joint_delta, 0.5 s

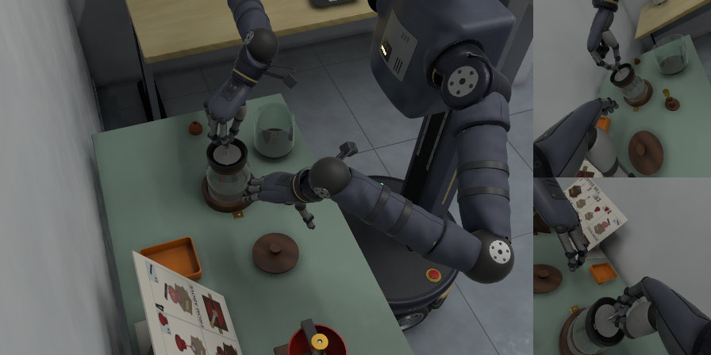R joints 83 23 -82 109 -132 72 -122, 534 44 184, 12 6 -99, 86 50 14, 6, tips 15 36 124, 24 56 125, 6 57 125, -10 43 56, -22 42 51. L joints 40 62 -31 117 85 -73 -14, 470 240 152, 0 0 -100, -58 82 0, 96, tips 15 24 116, 21 -118 117, 4 -118 119, -13 -119 114, -28 -114 95. Torso joints 620. Camera 725 893 1107, -20 -60 -77, -95 31 1

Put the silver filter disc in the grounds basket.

R468501476497457478513494t500511496i499496499m499495498r500500500l501499501 Lt500500500i500500500m500500500r500500500l500499499
